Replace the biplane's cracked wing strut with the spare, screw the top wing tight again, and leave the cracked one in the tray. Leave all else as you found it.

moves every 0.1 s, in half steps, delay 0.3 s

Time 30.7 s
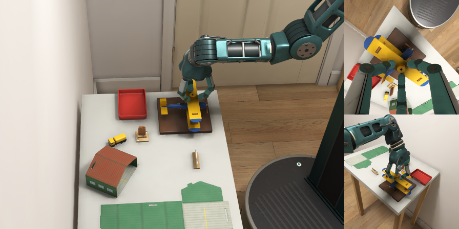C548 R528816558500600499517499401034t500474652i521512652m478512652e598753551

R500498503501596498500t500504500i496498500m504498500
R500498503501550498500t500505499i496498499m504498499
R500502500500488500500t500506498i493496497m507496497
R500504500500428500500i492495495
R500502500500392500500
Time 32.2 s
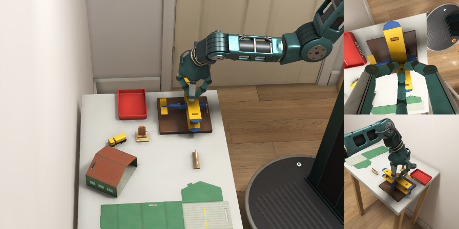C548 R528816558501600500586499449014t500484651i514508651m487508651e608757554

R500498500498548499500t500498500i501501500
R500498500498588499500t500498500i502501500m499501500
R500498500500610500500t500498500i502501500m498501500
R500500500500618500500t500493500i506504500m494504500
R498500499500622500500t500493501i506504501m493504501
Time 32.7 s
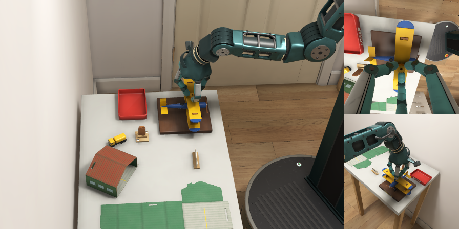C548 R528816558500600500587499451019t500482651i515509651m485509651e609758555

R497500497500624500500t500501501i500500501m500500501
R496500499501624498500t500506501i496498501m503498501
R497500500501624498500t500504500m506497500
R500500500500622500500t500503498i496497498m505497498
R502500501500618500500t500502500i499500500m501499500
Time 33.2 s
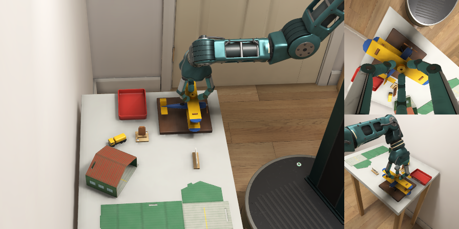C548 R528816558499600499509500400029t500478652i519511652m480512652e597752551

R500498503500580500500t500500501
R500498503498528499500t500503499i496498498m505497498
R500502500498462499500t500508496i489494495m511494494
R500502497500410500500t500510495i486492493m513492493
R501502498502382501500t500505498i491495496m507496497
